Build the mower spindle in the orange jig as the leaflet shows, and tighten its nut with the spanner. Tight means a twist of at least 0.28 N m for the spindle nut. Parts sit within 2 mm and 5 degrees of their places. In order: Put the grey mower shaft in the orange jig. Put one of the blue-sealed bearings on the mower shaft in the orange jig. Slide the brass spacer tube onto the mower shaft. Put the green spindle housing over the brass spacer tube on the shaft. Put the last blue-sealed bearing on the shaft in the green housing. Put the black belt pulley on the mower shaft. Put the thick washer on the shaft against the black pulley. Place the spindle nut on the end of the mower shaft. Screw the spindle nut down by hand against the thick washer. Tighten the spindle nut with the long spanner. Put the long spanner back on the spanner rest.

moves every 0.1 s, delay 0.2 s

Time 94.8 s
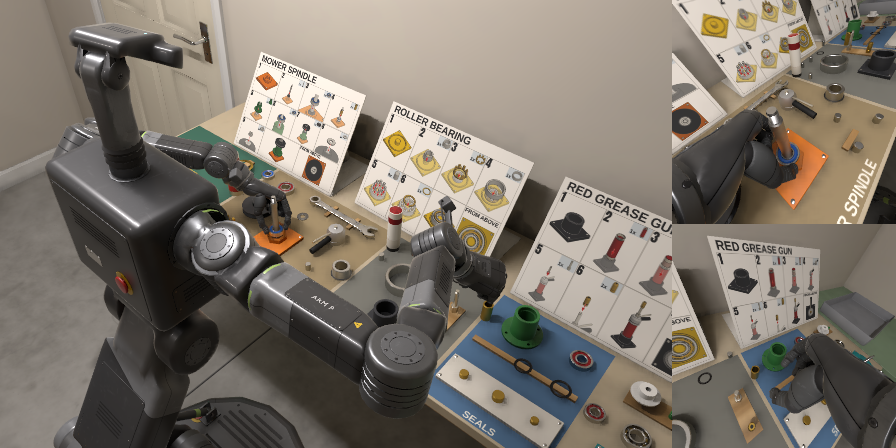C541 R570725454505593537599500487023t515521624i515573625m506543574r490540566l479539560e517671365 L458756536513590459405500469021t515479624i515429625m506455563r490457556l478458551e352705564

R509523510500505500500 L499500502t500502500i501498500
R510527512500505499500 L499498503t500502500i500498500
R511529513500506499500 L498495507t500506500i500494500m500500502r500500501l500501501
R511528512501506500500 L496492511t500507500i500492500m500501506r500502503l500500503
R509524510501505500500 L491489517t500505500r500501506l500502505e491484504
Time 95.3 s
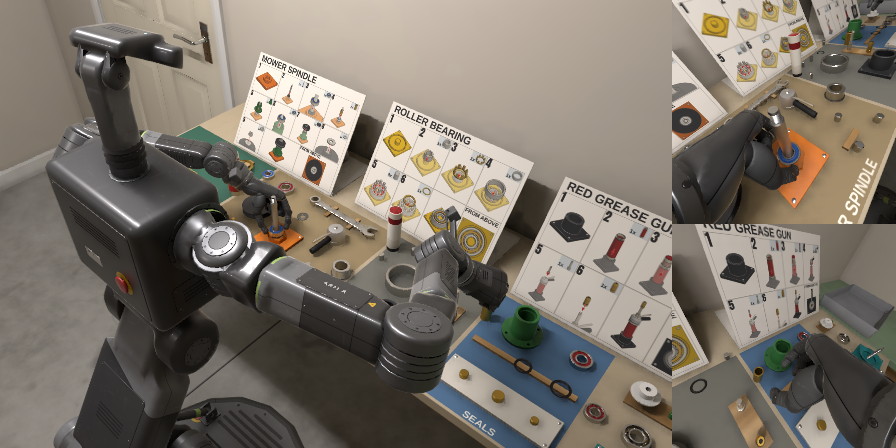C541 R574736459508593536598500479023t515521624i515573625m506543574r490540566l479539560e523669373 L458756537513590459405500469026t515482624i516426625m506455563r490458556l478458551e351705564

R506518508500504500500e508504518 L486485521i500497500m500500506l500501503
R504512506500503500500 L479480525501499500500m500500506r500500503l501503504
R502507503500502500500 L474477526501498500500r500500502l501501503
R501502502500501499500 L468473528501497501500m500500503r500500502l501501503
L463472527501497501500r500500502
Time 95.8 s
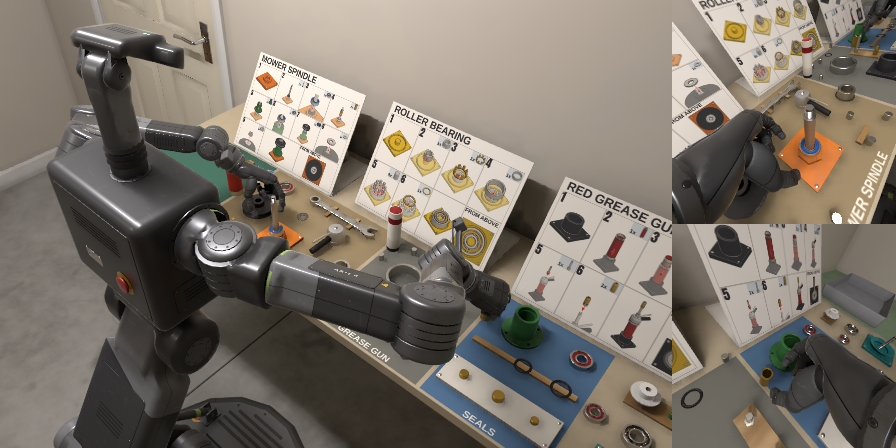C541 R579748463510593536596500472023t515521624i515573625m506543574r490540566l479539560e529669384 L451748548514591460405500468035t515487624i516419626m506456572r490460562l478461557e345697565

L460473525501497501500m500500501r500500502l500500501
L459474524501497501500r500500502
L458475524502497501500
R500499500 L457475525502497501500
L457476525501496501500
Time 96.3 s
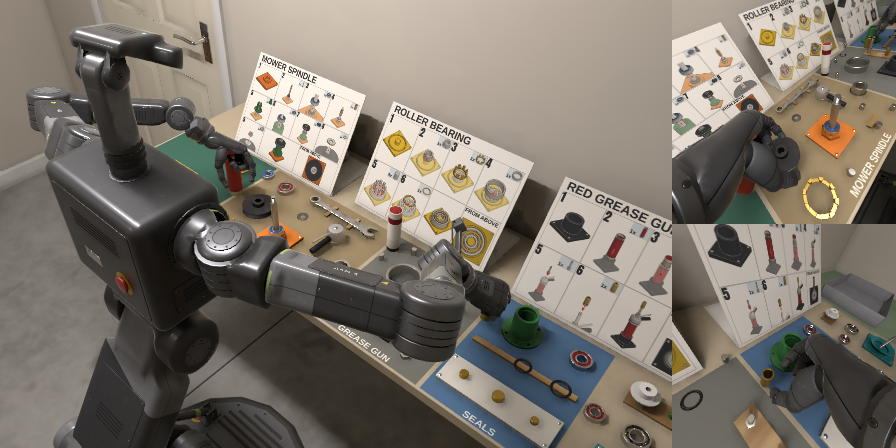C541 R579748463511593536596500471023t515521624i515573625m506543574r490540566l479539560e530670385 L431735562515592463408500462035t515488624i515419626m506456574r490460565l479461559e327682560

L457477525501496501500
L460479523502497501500
L463480521502497501500
L468483519
L475486515500498500500
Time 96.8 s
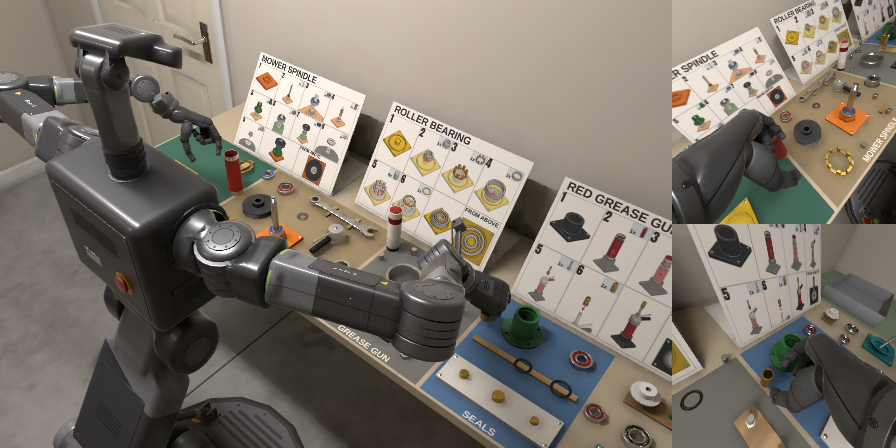C541 R579748463511593536596500471023t515521624i515573625m506543574r490540566l479539560e530670385 L409723574516593468410500456035t515488624i515419626m506456574r490460566l479461559e311667548

L482490511500498500500
L488493507
L493496505
L497498503500500501500
hold
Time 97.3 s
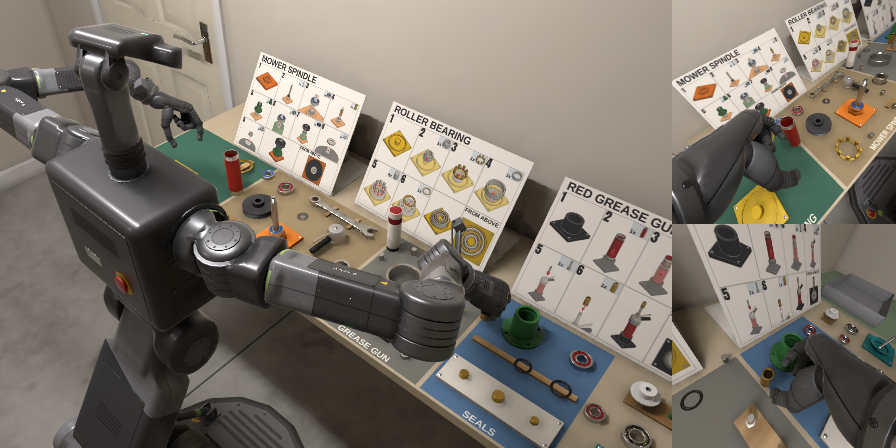C541 R579748463511593536596500471023t515521624i515573625m506543574r490540566l479539560e530670385 L398717581517594469412500453035t515488624i515419626m506456574r490460566l479461559e306661541

hold
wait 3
R501500500 L502500499
hold
L501500500
hold
